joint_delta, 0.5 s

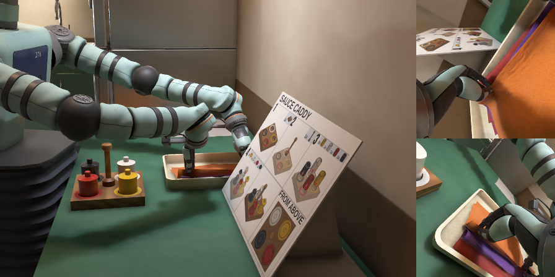R joints 76 30 -66 62 133 -74 -48, 544 -4 37, -2 8 -100, -22 97 8, 0, tips 14 36 103, 18 47 105, 3 44 104. L joints 75 17 -43 36 92 -56 -42, 702 42 36, 27 3 -96, -36 93 -7, 0, tips 15 -41 102, 18 -53 104, 3 -43 105. Torso joints 219. Base. Camera 733 -1150 483, -11 95 -29, 99 12 1

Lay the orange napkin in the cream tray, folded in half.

R502512503512504494506536t499479502i500517501m500519501 L505501499505498495511535t498525502i500491501m501480500 B500500500
